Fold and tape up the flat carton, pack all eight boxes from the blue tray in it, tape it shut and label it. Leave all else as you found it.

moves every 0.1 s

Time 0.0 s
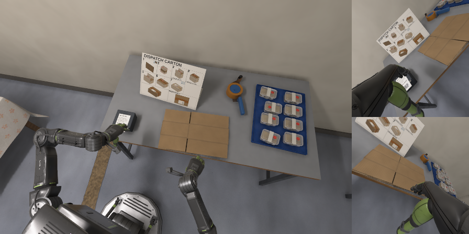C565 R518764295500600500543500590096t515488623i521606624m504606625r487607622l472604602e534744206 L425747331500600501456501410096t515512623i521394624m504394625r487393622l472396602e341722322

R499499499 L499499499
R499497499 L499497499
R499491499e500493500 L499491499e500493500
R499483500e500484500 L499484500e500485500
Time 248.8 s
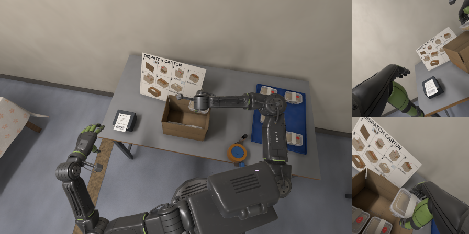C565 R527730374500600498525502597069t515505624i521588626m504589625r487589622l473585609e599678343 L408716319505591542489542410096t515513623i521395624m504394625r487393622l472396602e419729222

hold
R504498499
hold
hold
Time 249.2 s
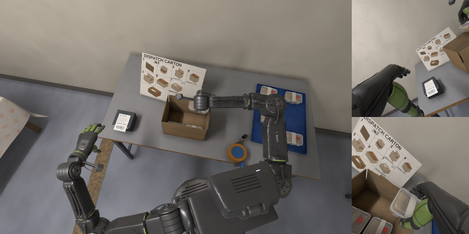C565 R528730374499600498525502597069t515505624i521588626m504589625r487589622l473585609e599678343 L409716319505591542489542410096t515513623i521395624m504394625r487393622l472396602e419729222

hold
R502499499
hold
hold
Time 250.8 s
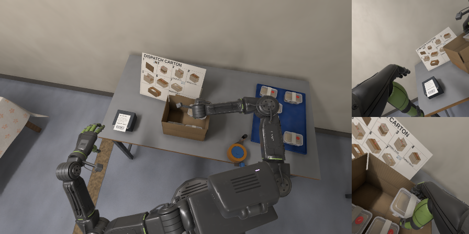C565 R528753374500600498525502597069t515505624i521588626m504589625r487589622l473585609e598688346 L408716319505591542489542410096t515513623i521395624m504394625r487393622l472396602e419729222

R501547500e494525505
R502542503e495523504
R503536505e496520503
R503528505e497517502
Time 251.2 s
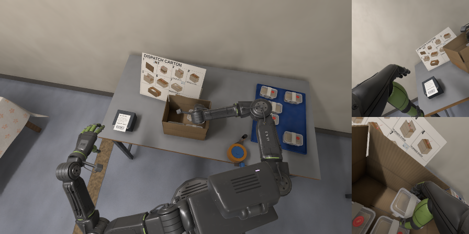C565 R528771376500600498525502597069t515505624i521588626m504589625r487589622l473585609e596698348 L408716319505591542489542410096t515513623i521395624m504394625r487393622l472396602e420729222

R502523503e497514501
R502519501e496510500
R502515499t500517500i500491500m500495500r500498500
R502510498t500506500i500497500m500498500r500499500
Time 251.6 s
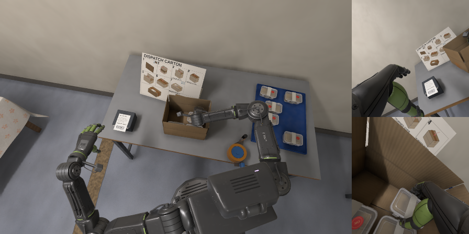C565 R529779376500600498525502597069t515504624i522589626m504589625r487589622l473585609e595703348 L408716319505591542489542410096t515513623i521395624m504394625r487393622l472396602e419729222

R501505498t500499500i500501500m500501500r500501500l500501500
R500503498t500497500i500503500m500503500r500503500
R500500498t501495500i500505500m500505500r500505500l500505500
R501499497t501492500i499508500m500508500r500507500l500512497
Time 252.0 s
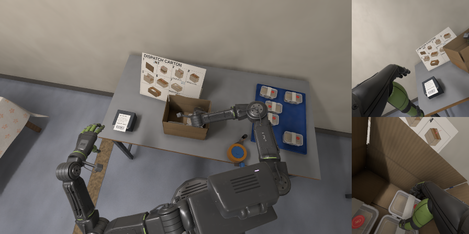C565 R528780376500600498525502597078t515500624i522593626m504593625r487594622l472589609e595704348 L408716319505591542489542410096t515513623i521395624m504394625r487393622l472396602e419729222

R501498497t500495500i499505500m500506500
Rm500503500l500507497
hold
Rm500499500
hold
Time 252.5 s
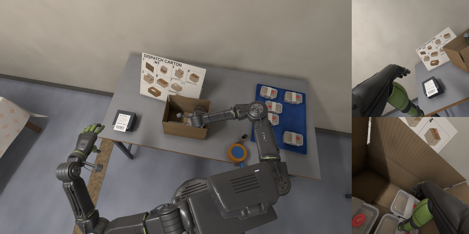C565 R528780375500600498525502597086t515496624i521597626m504597625r487598622l472598605e595704348 L408716319505591542489542410096t515513623i521395624m504394625r487393622l472396602e419729222

hold
hold
hold
R502499500
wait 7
R501484498
R500467497
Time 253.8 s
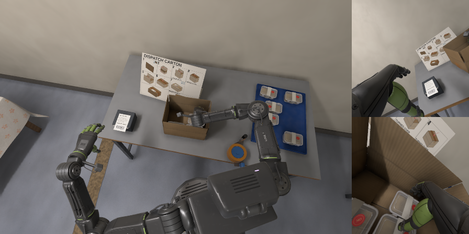C565 R528776375499600498525502597086t515496624i521597626m504597625r487598622l472598605e595703348 L408716319505591542489542410096t515513623i521395624m504394625r487393622l472396602e419729222

R500452496e504473498
R501444496e505468496
R500438497501500500500e505467494
R502439495e505470493
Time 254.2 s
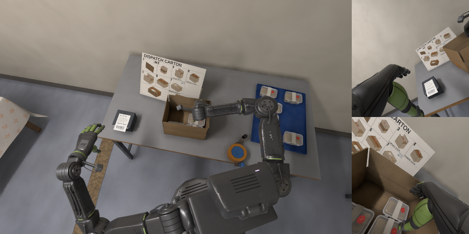C565 R528751374499600499525501597086t515496624i521597626m504597625r487598622l472598605e598690346 L409716319505591542489542410096t515513623i521395624m504394625r487393622l472396602e419729222

R511446495501500500500e513473493
R524460494
R542478492500500502500
R556492490501500503500
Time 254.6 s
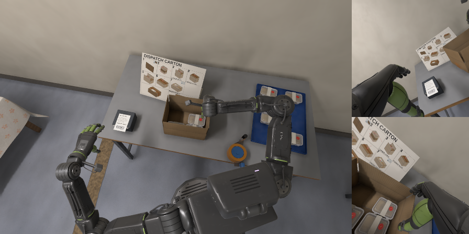C565 R541737371498600501525500597086t515496624i521597626m504597625r487598622l473598605e610681343 L408716319506591542489542410096t515513623i521395624m504394625r487393622l472396602e419729222

R563500489501500503500e563504486
R563502488500500503500t500498500i500502500m500502500r500502500l500501499e563508480
R562504489500500503500e564513474
R562507489500500502500t500499500l500501500e562519468
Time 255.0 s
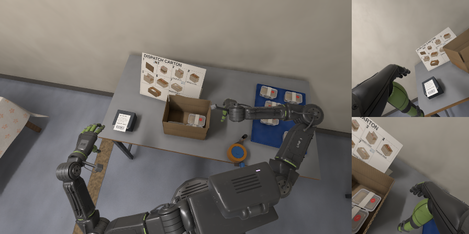C565 R568739366493600502525500597090t515494624i521599626m504599625r487600622l473599605e638685334 L409716319505591542489542410096t515513623i521395624m504394625r487393622l472396602e419729222

R562509489501500502500l500499501e561523460
R563511488501500503500e560529452
R563513488500500503500l499500500e556534443
R563515489500501502500l500501499
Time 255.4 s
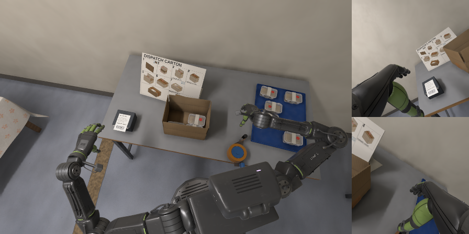C565 R594744361488599503525500597090t515494624i521599626m504599625r487600622l472598606e664697313 L409716319505591542489542410096t515513623i521395624m504394625r487393622l472396602e420728222

R563516489500501502500
R562514489501500503500l500502499
R562516489501500503500
R562515489501501502500e508533429
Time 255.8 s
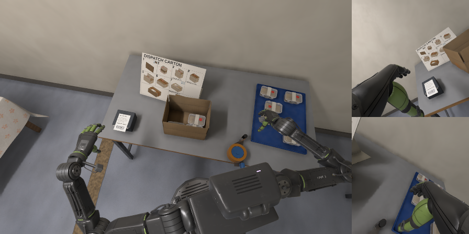C565 R621751356484599504525500597090t515494624i521599626m504599625r487600622l473598606e677714281 L409716319505591542489542410096t515513623i521395624m504394625r487393622l472396602e419729222

R562515489501501502500e500529435
R561516490501500503500e495523442
R561517489500500502500e492518451
R561516489501500502500e490514461
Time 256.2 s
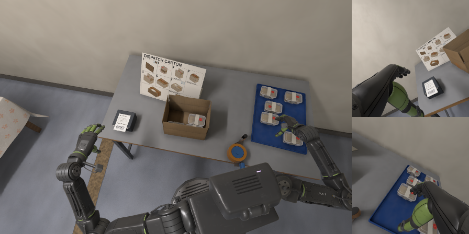C565 R647758352480598505526500597090t515494624i521599626m504599625r487600622l473598606e675725256 L409715319505591542489542410096t515513623i521395624m504394625r487393622l472396602e419729222

R561515490501500503500e491510470
R561515490e493508479
R561516490501501502500e494507486
R557515490501501502500e496506493
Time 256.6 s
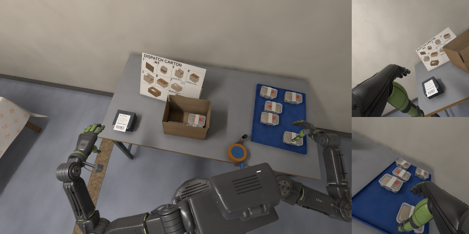C565 R674765347475597507526500596090t515494624i521599626m504599625r487600622l473598606e672729246 L409715319505591542489542410096t515513623i521395624m504394625r487393622l472396602e419729222

R535509494500500501500
hold
hold
hold
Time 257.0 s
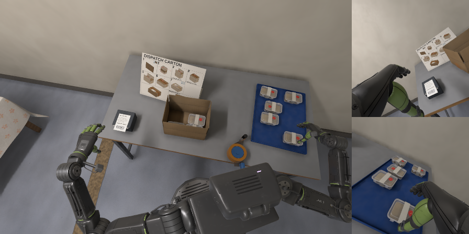C565 R679767346475597507526500597090t515494624i521599626m504599625r487600622l473598606e672730245 L409715319505591542489542410096t515513623i521395624m504394625r487393622l472396602e419729222

R499499500500500500500
R500500500
hold
hold
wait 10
